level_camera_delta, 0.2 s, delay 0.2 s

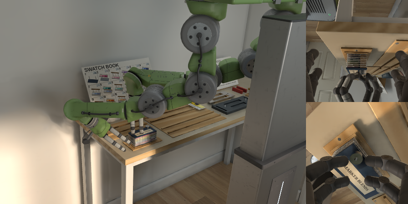R -42 656 1212, 7 100 0, -5 0 100, 23, tips 19 -19 130, 18 20 130, -18 19 131, -18 -20 131. L -128 652 1136, 57 70 43, -61 0 80, 126, tips 19 72 147, 18 -72 147, -18 -71 147, -18 71 147. Base. Camera 711, 2 39 92, 100 -4 0

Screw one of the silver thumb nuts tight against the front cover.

R501504500500500500499t500500501i500500500m500500500r500500500 L500500500i500500500m500500500r500500500 B500500500
